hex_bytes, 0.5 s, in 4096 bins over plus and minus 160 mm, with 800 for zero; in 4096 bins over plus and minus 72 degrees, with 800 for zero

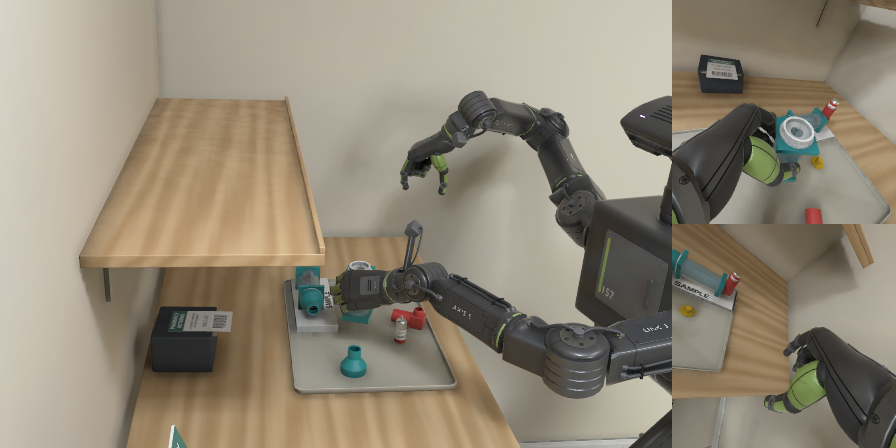R 224 545 1603, 6 98 17, -95 0 31, 46, tips 15 4 124, 15 87 125, 6 44 74, -10 40 66, -21 39 60. L 75 671 1328, -2 59 81, 100 1 1, 41, tips 16 -17 125, 20 -73 126, 3 -73 126, -13 -67 121, -27 -66 110. Base. Camera 1597, 2 37 93, 100 -4 0

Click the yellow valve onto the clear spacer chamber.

CBDB26BAA7A88A8510C9E7FF8B380280177580180080080080080080080080080097DA367C9778804874BA2800800800800800800800800800800800800800800800800800800
